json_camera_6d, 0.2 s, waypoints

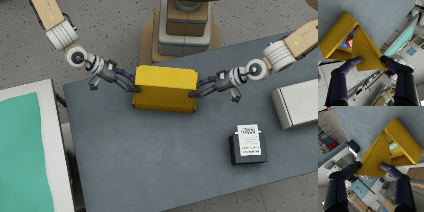R -87 -75 1145, 75 37 55, -26 -60 76, 45, tips 0 -32 146, 0 30 146. L 129 -56 1140, -77 24 59, -40 54 -74, 46, tips 0 32 146, 0 -31 146. Base. Camera 1280, 0 -24 -97
{"right": {"position": [-0.087, -0.075, 1.145], "rotation": [-0.605, 0.713, 0.355, -0.261, -0.599, 0.757], "gripper": 0.045, "thumb": [0.000, -0.032, 0.146], "index": [0.000, 0.030, 0.146]}, "left": {"position": [0.129, -0.056, 1.140], "rotation": [0.492, 0.809, 0.322, -0.397, 0.538, -0.744], "gripper": 0.046, "thumb": [0.000, 0.032, 0.146], "index": [0.000, -0.031, 0.146]}, "base": [0.000, 0.000, 0.000]}

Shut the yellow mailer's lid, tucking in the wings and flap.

{"right": {"position": [-0.085, -0.089, 1.162], "rotation": [-0.583, 0.762, 0.283, -0.275, -0.512, 0.814], "gripper": 0.044, "thumb": [0.000, -0.031, 0.146], "index": [0.000, 0.030, 0.146]}, "left": {"position": [0.130, -0.071, 1.157], "rotation": [0.456, 0.850, 0.262, -0.393, 0.457, -0.798], "gripper": 0.046, "thumb": [0.000, 0.032, 0.146], "index": [0.000, -0.032, 0.147]}, "base": [0.000, 0.000, 0.000]}
